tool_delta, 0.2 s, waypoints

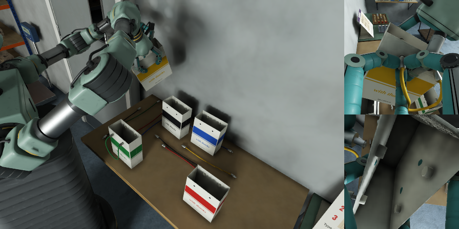R -70 461 803, 26 89 38, 50 22 -84, 64, tips 0 -49 146, 31 18 145, -26 22 144. L -84 405 861, 53 21 -82, -62 -55 -55, 7, tips 0 12 132, 10 -5 132, -9 -6 132. Base. Camera 1801, 4 68 73, 100 -6 0

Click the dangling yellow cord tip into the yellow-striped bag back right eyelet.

R502501501500500496485t500511499i499492499m499495500 L500501504500500500499t500484488i479513479m521513479 B500500500
